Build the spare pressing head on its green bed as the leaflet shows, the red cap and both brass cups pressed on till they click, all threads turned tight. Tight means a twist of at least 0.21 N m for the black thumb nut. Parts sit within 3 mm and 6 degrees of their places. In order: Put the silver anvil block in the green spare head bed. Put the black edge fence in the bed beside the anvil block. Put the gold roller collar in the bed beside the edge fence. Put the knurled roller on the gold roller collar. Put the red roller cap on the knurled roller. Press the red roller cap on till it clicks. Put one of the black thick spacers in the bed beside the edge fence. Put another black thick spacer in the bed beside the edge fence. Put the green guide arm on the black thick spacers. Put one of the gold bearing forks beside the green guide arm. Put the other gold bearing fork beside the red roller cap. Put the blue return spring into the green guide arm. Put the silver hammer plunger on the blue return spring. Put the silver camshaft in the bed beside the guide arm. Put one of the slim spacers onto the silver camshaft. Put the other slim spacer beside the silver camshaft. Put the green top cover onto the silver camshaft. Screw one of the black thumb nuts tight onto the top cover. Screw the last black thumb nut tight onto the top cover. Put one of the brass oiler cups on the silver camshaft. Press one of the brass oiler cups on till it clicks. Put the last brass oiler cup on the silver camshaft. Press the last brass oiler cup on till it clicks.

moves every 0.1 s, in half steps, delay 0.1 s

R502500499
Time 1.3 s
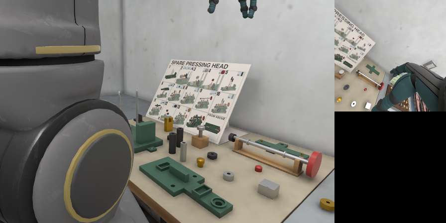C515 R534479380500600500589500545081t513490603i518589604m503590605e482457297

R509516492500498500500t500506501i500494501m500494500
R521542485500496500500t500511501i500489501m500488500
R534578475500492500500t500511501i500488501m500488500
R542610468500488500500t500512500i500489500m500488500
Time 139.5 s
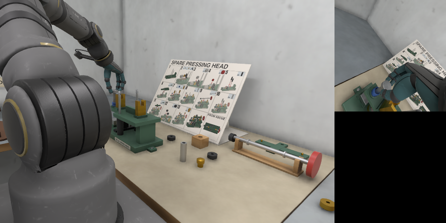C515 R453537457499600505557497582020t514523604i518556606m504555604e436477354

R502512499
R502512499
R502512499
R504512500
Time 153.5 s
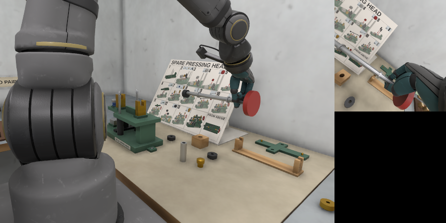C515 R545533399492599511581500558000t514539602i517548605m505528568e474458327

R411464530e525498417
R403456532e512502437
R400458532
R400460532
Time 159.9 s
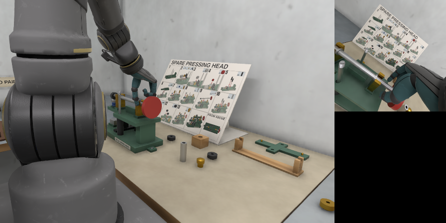C515 R484535418491599512582500558018t513518605i513560605m505537562e470457323

R502440499
R502464499
hold
hold
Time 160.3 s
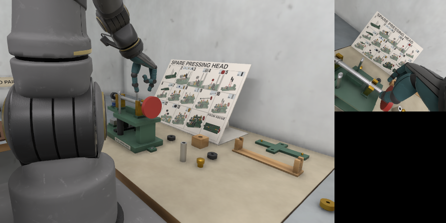C515 R484528418491599512582500558018t513518605i513560605m505537562e471457320

R503500501
hold
hold
hold
R503500501
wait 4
Rt500496501i500505501m500500505
Rt500487502i501515502m499504520
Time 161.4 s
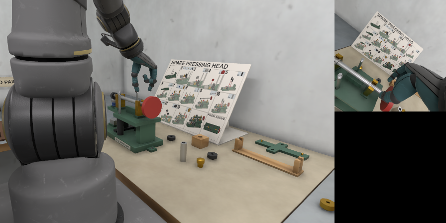C515 R484528418491599512582500558018t513518605i513561605m505537562e471457321

Rt500478500i503523500m498524537
Rt500477498i503522498m498543537
Rt500483497i504514497m499549522
Ri503507498m500531506
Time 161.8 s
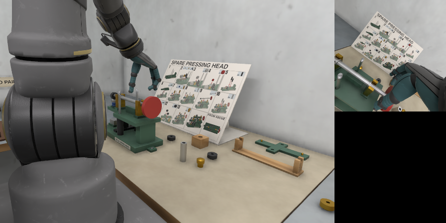C515 R484528418491599512582500558067t513496605i515585605m503565603e471457321

Rm500516500
hold
R497498502500498500500t500503501i500493501m500496500
R475490508499488498500t500509501i500487501m500488500
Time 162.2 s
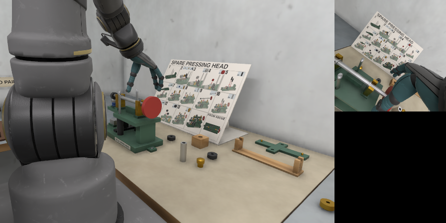C515 R484528418491599512582500558081t513490603i518589604m503589605e471457321

R447482517498476497500t500511501i500485501
R412482529495464496500t500512500i500488500m500488500
R387488537494454494500t500511500i500488500m500488500
R371498542494448494500t500511500i500489500m500488500
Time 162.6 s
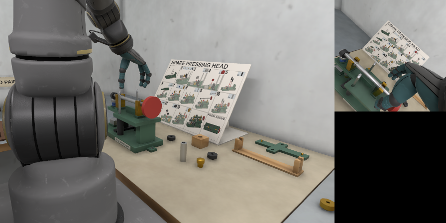C515 R473525422492599509572500570058t513502605i518572605m503574605e470457322

R369510543496446493500t500512500i500495500m500490500
R376532541496446493500t500510500i500495500m500495500
R387558537496446493500t500506499i500494499m500497499
R411590530498446492500t502524493i499480495m500490497e458516555
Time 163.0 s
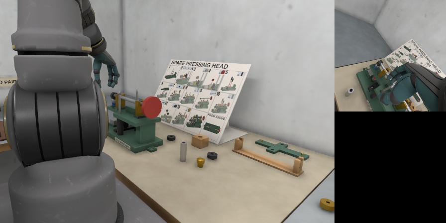C515 R447530430496600502541500591034t513516605i518562605m503563605e463458333

R438610521498448492500t500501500i500499500m500499500
R467608511499454494500t501517496i500492498m500494499
R486590504500464496500t499490502i501510502m500504501
R500556500501478497500t499492502m500503501
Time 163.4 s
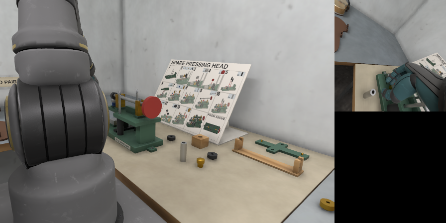C515 R438547433500600500515500599015t513528602i517553604m503558604e458461340

hold
hold
R502498499
hold
R502504499
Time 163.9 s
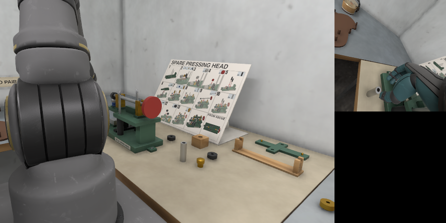C515 R438552433501600500508500600031t512518605i518561605m503562605e457462343

R502522499
R502542496499500503500
R501552497
R503548498
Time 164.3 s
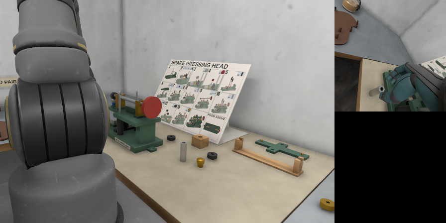C515 R438557433500600500508500600032t512517605i518561605m503562605e456463345

R502534499
R502520499
hold
hold
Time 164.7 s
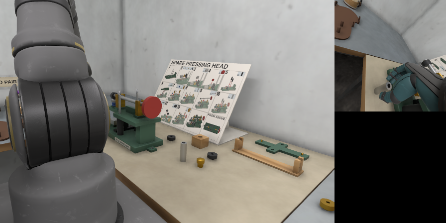C515 R438563433500600500508500600032t512517605i518561605m503562605e452465347

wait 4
R502498499
hold
hold
Rt502509500i500492500m500493500
Rt502511500i500490500m500487500
hold
hold
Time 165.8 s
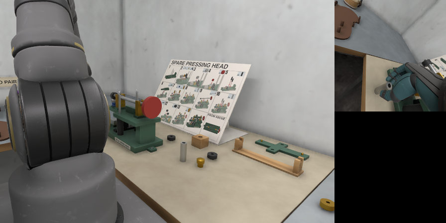C515 R438563433500600500508500600020t513523605i518556605m503556606e452466348

Rt500503499
Rt500505499m501496499
Rt499507498m501495498
Rt499508498i500498500m501493497
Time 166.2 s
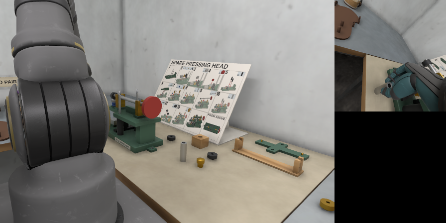C515 R438563433500600500508500600012t514527605i518552605m503550606e452466347

Rt499509497i499497500m500492496
Rt499510497
Rt498511497i499496500m500491495
hold
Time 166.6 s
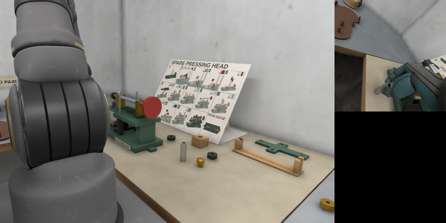C515 R438563433500600500508500600010t514528605i517551606m503550605e452466348

hold
R502490499
R502482499
R504476500500496500500
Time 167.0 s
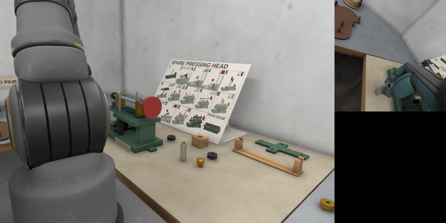C515 R438563433500600500508500600010t514527605i517551606m503549605e452465347

R504472500500492500500
R507464500500484500500
R511452498500476500500
R521432499500464500500
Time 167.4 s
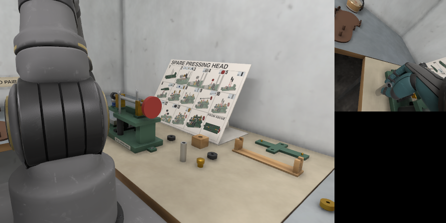C515 R438558433500600500504500600010t514527605i517550606m503549605e456464346

R532412499500454500500
R542398501500444500500
R548392499500438500500
R555388498498432501500
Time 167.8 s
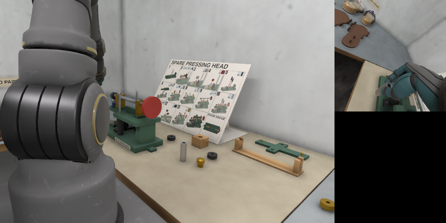C515 R443544433500600500478500598010t514527605i517550606m503549605e468460340

R560382499499430503500
R569386499501428502500
R576400499501430502500
R571436498501438502500
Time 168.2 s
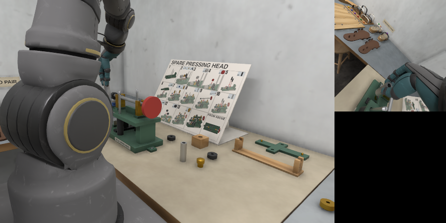C515 R455521432500600500436500576010t514527605i517550606m503549605e476460338

R548486499498456501500
R525520499498476501500
R506522499
hold
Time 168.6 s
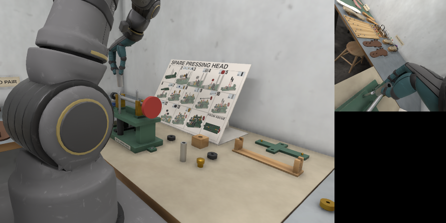C515 R463518432499600500418500558010t514527605i517550606m503549605e481462342

R502502499
R502500499500500500500
hold
R502498499498500501500
R502500499494500501500
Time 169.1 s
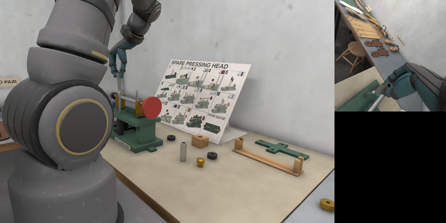C515 R462519432499600500418500557010t514527605i517550606m503549605e481462342

R503504501492500502500
R502508499
R502508499
R501508497
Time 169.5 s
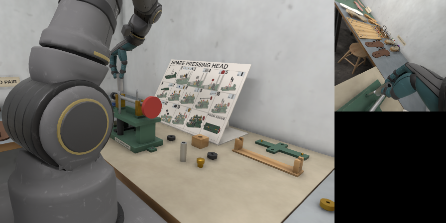C515 R462520432498600496418501557010t514527605i517550606m503549605e481463344

R502508499
R502510499
R502498499
Rt497503499i501502498m500501502
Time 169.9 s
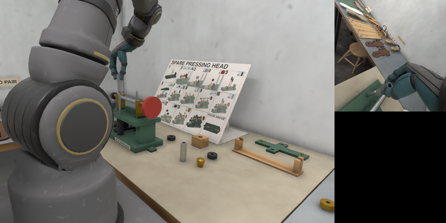C515 R462521432498600497418501557010t514527605i517550606m503549604e482463344

Rt497505498i502505498
Rt497506498i503507498m501500502
Rt498507497i502504499m501497500
Rt499507498i500499501m501493498
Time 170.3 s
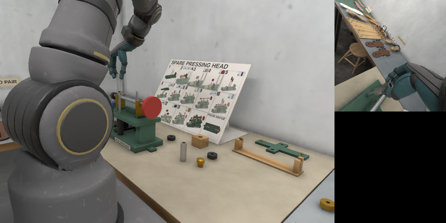C515 R462520432498600496418501557013t512528604i519555604m504553608e481463344

Ri498496501
R500498500502500503500
R500496500506500506500
R502498499
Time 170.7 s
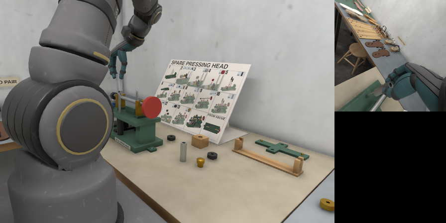C515 R462520432497600497418500557011t511529604i518553605m504552608e482463344

R503500498
R503502498
R503504501
hold
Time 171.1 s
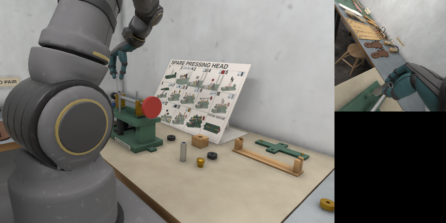C515 R462521432496600499418497557011t511529604i518552605m504552608e482463343

R500504500
Rt499500500i500498500
Rt499501500i500497500
R501502497i500496501
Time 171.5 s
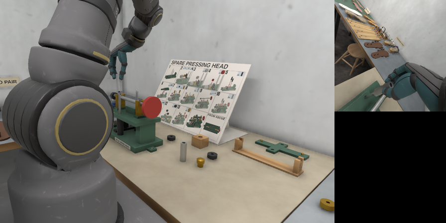C515 R462521432496600499418497557012t511526605i518551605m504551607e482463343

Rt500504500i500499500
R503502498t501507499i500501500
Rt502511498
R504502500
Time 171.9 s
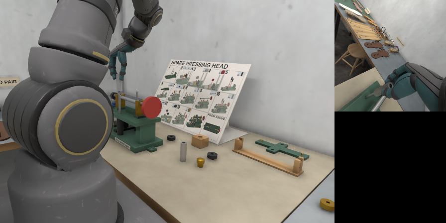C515 R462521432496600499418497557011t512527605i518551605m504550607e482463343

hold
hold
R503502501
R501502502
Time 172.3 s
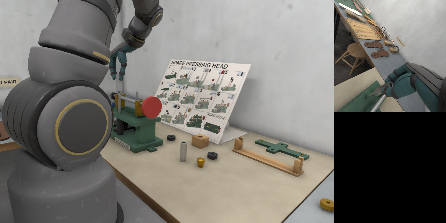C515 R462521432496600499418497557011t513528605i518552606m504551607e482463343

hold
R500504500
R501508497
R501512497
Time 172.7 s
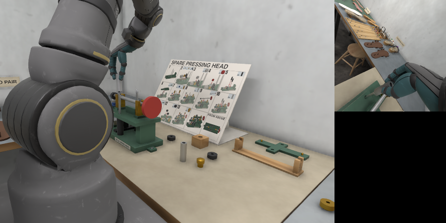C515 R462521432496600499418497557011t513528605i518552606m504551607e482463343

R503512498
hold
R502506499
hold
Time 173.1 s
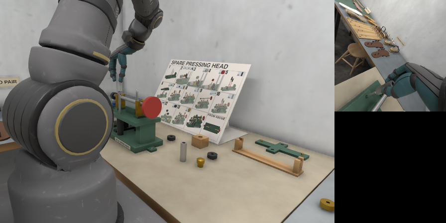C515 R462523432496600499418497557010t514529605i518552606m504551607e482463343

hold
Rt498500499
Rt497500498i500498499
R503500501496500498500i500497499
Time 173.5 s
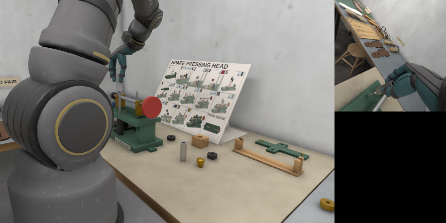C515 R462523432496600499418497557012t514527605i518552606m504551607e482463343

R503494501492500495500t498503497i500499500
R504496500t499507497
R503502498496500498500t499510497i500501500
R502504499
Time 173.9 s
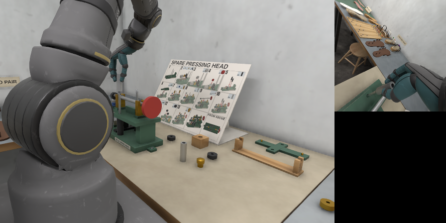C515 R462523433498600496418501557011t512526603i518550605m504550607e482463345

R500504500
hold
R500502500
R499502498
